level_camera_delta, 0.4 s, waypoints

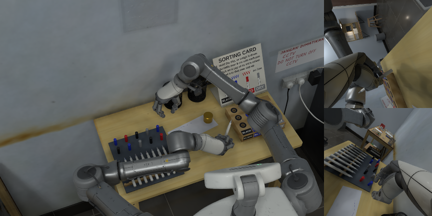R -25 1487 1195, 1 100 -1, -96 1 -26, 26, tips 15 30 134, 25 72 135, 7 72 135, -11 44 72. L 191 1512 1075, 45 46 77, -85 -5 53, 4, tips 17 -43 134, 25 -64 136, 7 -64 134, -11 -40 65. Base. Camera 1602, -3 77 63, 100 3 0

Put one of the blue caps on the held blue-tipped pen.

R450542487500495501499t500500500i500500500m500500500r500500500 L513534496521511505496t505474488i498517493m499512494r500500500 B500500500
